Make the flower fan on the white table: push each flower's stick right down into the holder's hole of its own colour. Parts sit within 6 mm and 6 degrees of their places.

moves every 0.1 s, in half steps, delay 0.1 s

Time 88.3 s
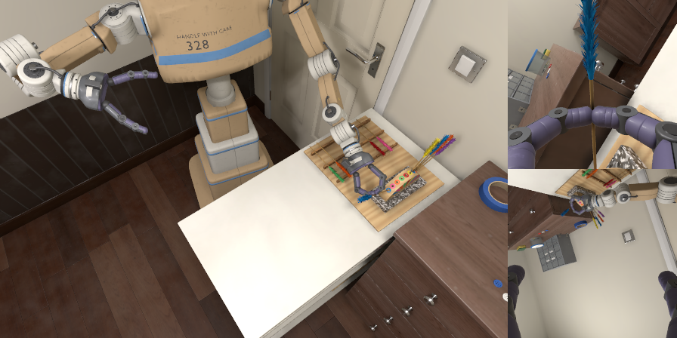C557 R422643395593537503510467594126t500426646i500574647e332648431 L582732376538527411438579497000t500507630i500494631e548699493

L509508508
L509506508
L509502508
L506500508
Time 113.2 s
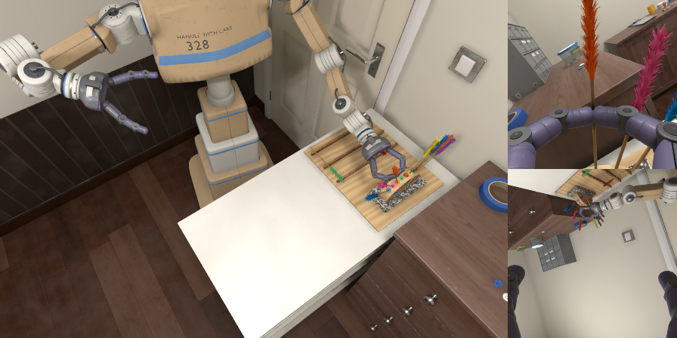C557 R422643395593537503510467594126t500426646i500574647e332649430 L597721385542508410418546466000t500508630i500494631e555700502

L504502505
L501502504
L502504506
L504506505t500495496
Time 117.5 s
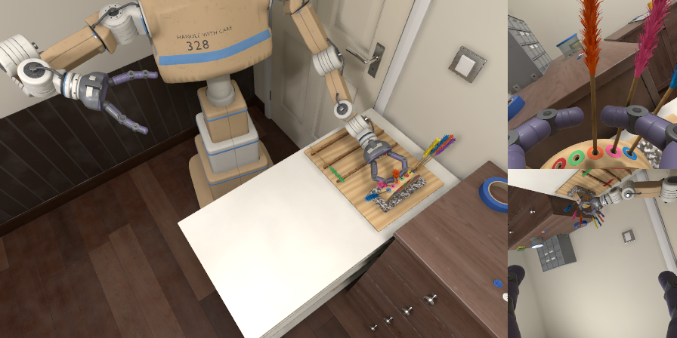C557 R422643395593537503510467594126t500426646i500574647e332649430 L600729388542508410418546466014t500515630i500485631e553700500

L485494532e513510538
L471496551505496506500e518514565
L454502562514492514500
L439512561525488529500
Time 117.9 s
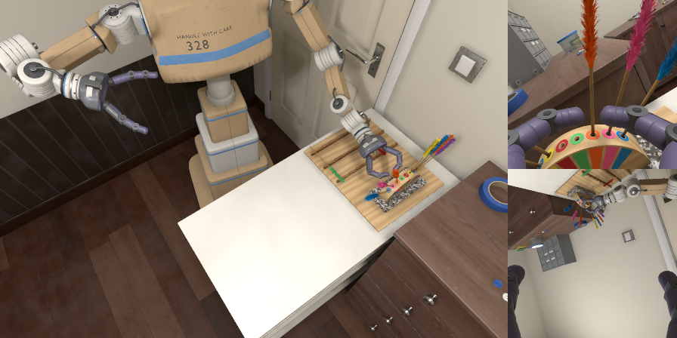C557 R422643396593537504510467594126t500426646i500574647e332648431 L595730397544515411417544466014t500515630i500485631e556703513

L430520553534482537500
L425524547541480542500
L426526546543478545500
L426526546544478546500
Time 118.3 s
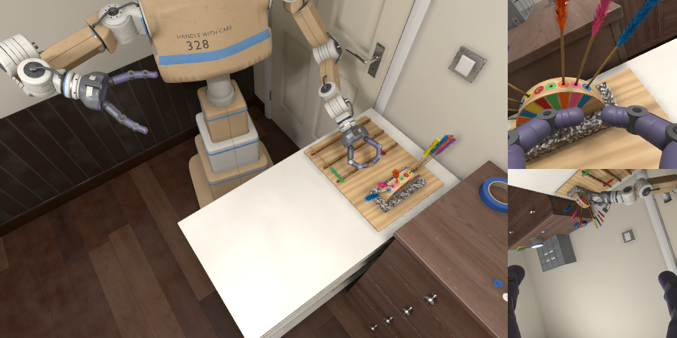C557 R422643395593537504510467594126t500426646i500574647e332648430 L580736408546549426411529464014t500515630i500485631e554706519

L426528546543478545500
L429528546542478543500
L429528546543478545500
L431528545543478545500
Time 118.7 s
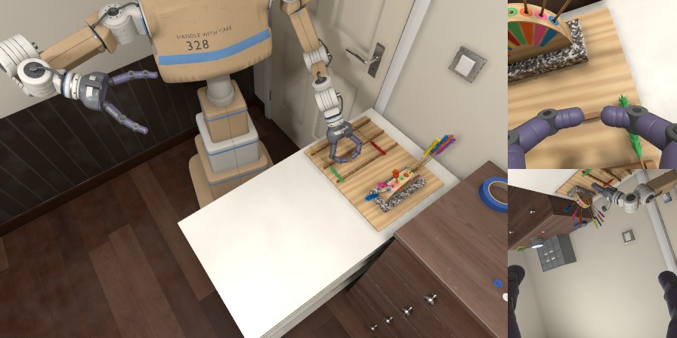C557 R422643396593537503510467594126t500426646i500574647e332648430 L566742418535580452411513457014t500515630i500485631e541711512

L429530543543478545500
L436530538538480541500
L444528532533484535500
L462530523524488524500
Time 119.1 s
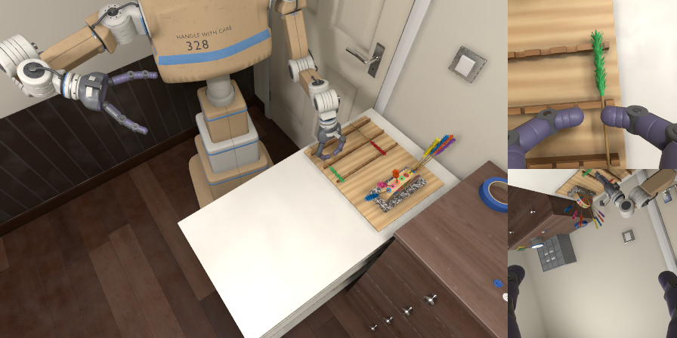C557 R422643395593537503510467594126t500426646i500574647e332648430 L552749427515597479415502447014t500515630i500485631e528712503

L482528512513494513500
L495520507
hold
L500500503
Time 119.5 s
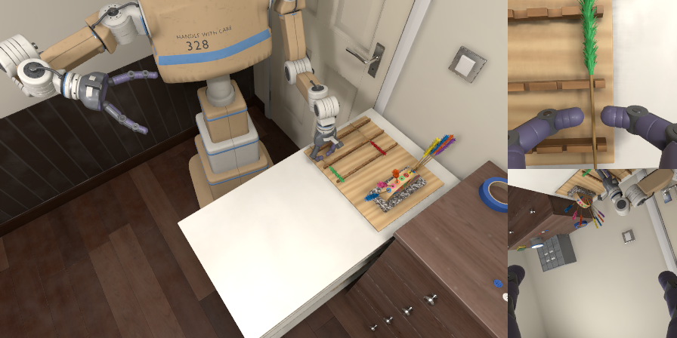C557 R422643396593537503510467594126t500426646i500574647e332648430 L550754428510598485417500445014t500515630i500485631e527711501

hold
hold
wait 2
L504500502
hold
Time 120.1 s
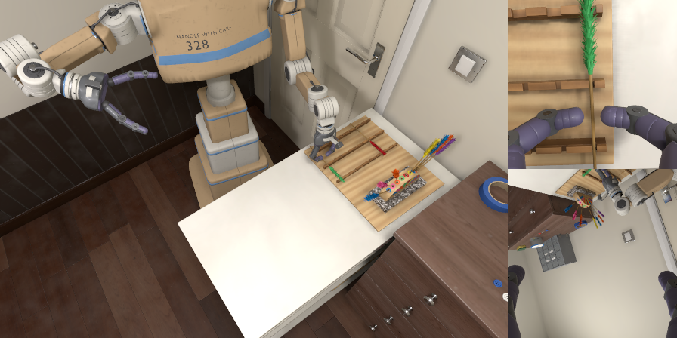C557 R422643395593537503510467594126t500426646i500574647e332648430 L550754428510598485417500445014t500515630i500485631e527711501

L501498502
hold
hold
L501512502
L502526503
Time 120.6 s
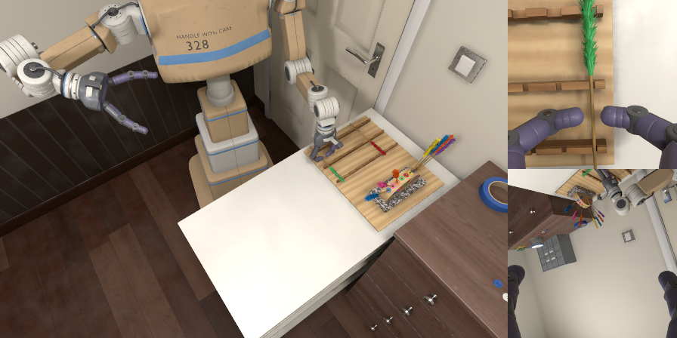C557 R422643395593537503510467594126t500426646i500574647e332648430 L550755428510598485417500445014t500515630i500485631e527711501

L502530503
L502524503
L500514503
L500508503
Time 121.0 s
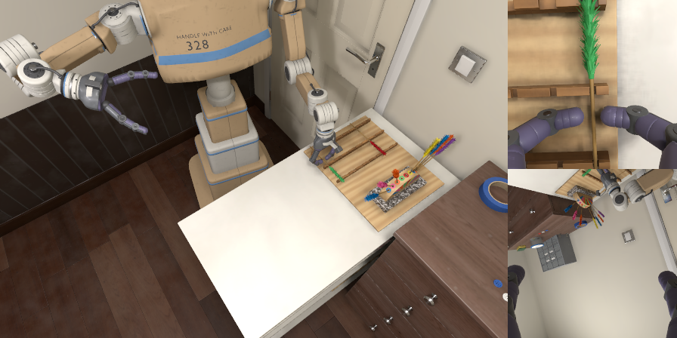C557 R422643395593537503510467594126t500426646i500574647e332648430 L550760428510598485417500445014t500515630i500485631e527712502

hold
hold
hold
Lt500494500i500506500
hold
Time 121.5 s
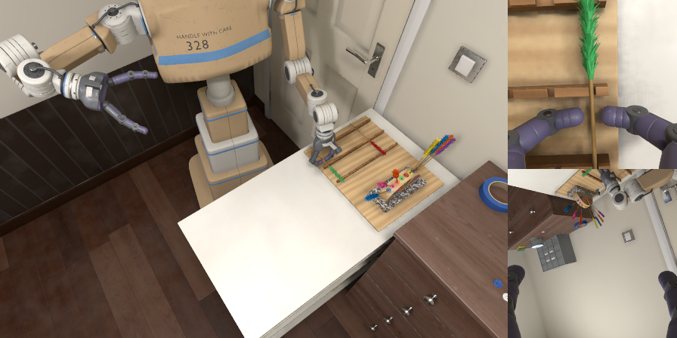C557 R422643395593537503510467594126t500426646i500574647e332648430 L550761428510598485417500445012t500514630i500486631e527712502

hold
Lt500496500i500506500
Lt500497500i500506500
Lt500499500i500503500
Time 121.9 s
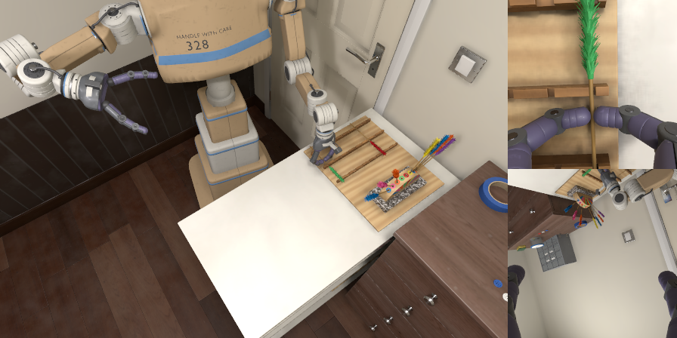C557 R422643395593537503510467594126t500426646i500574647e332648430 L550761428510598485417500445000t500509631i500492632e527712502

Lt500498497i500506495
Lt500494495i500511491
Lt500491493i500515488
Li500513491
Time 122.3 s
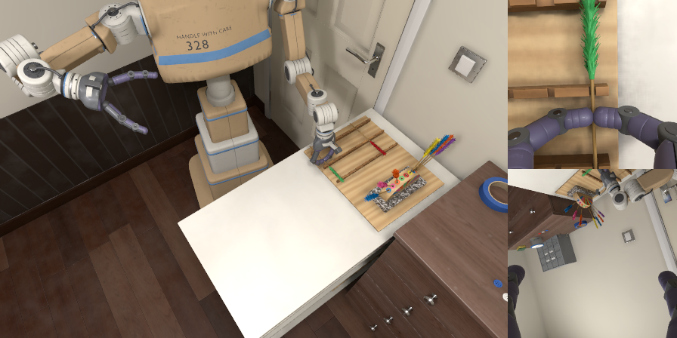C557 R422643395593537503510467594126t500426646i500574647e332648430 L550761428510598485417500445000t500507629i500494629e527712502

Lt500493496i500511494
Lt500496499i500508497
Lt500499500i500504499
Li500503499
